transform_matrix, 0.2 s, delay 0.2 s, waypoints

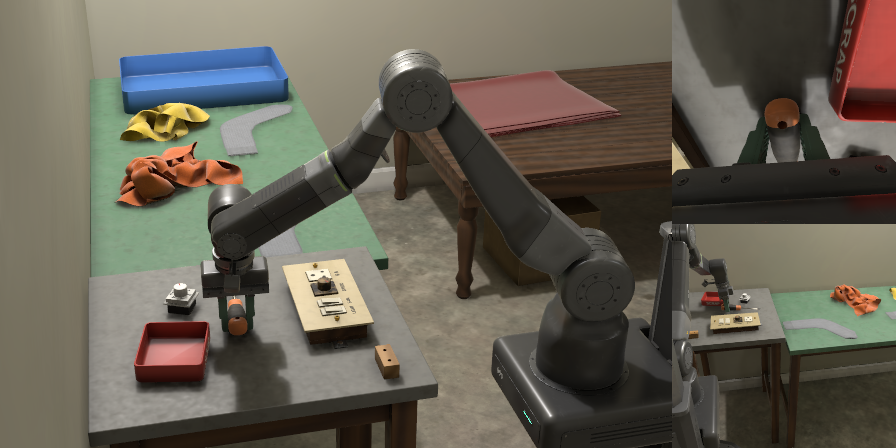R 617 -188 18, 0 -9 -100, 100 -7 0, 31. Base. Camera 758 1290 960, -19 -87 -45, -98 22 -1
matrix: 0.071 0.997 -0.002 0.617 0.993 -0.071 -0.094 -0.188 -0.094 0.005 -0.996 0.018; gripper: 0.031
base: 0.000 0.000 0.000

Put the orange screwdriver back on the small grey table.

matrix: 0.072 0.997 0.000 0.618 0.993 -0.072 -0.091 -0.188 -0.091 0.006 -0.996 0.018; gripper: 0.049
